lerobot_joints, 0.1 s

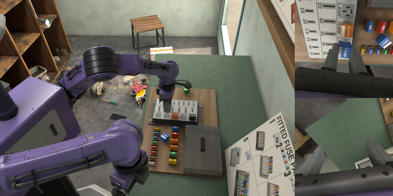R joints 140 6 55 78 115 98 -158, 489 2 293, 0 0 -100, 0 100 0, 94. L joints 135 -13 -52 118 71 -63 131, 369 470 110, 0 0 -100, 20 -98 0, 27. Torso joints 747. Base. Camera 701 -223 905, -39 61 -69, 88 47 -7
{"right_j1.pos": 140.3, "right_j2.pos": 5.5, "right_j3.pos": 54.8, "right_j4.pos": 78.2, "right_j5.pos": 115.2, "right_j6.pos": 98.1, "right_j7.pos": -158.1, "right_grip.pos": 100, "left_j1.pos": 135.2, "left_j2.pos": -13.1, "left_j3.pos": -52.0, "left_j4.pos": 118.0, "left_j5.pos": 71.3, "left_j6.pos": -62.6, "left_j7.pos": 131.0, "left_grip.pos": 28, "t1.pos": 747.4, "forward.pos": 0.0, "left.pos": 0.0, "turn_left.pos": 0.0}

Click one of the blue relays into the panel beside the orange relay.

{"right_j1.pos": 140.2, "right_j2.pos": 5.6, "right_j3.pos": 54.8, "right_j4.pos": 78.3, "right_j5.pos": 115.2, "right_j6.pos": 97.9, "right_j7.pos": -158.0, "right_grip.pos": 100, "left_j1.pos": 134.9, "left_j2.pos": -11.3, "left_j3.pos": -48.4, "left_j4.pos": 119.7, "left_j5.pos": 70.9, "left_j6.pos": -56.7, "left_j7.pos": 135.4, "left_grip.pos": 0, "t1.pos": 748.4, "forward.pos": 0.2, "left.pos": 0.0, "turn_left.pos": 0.0}
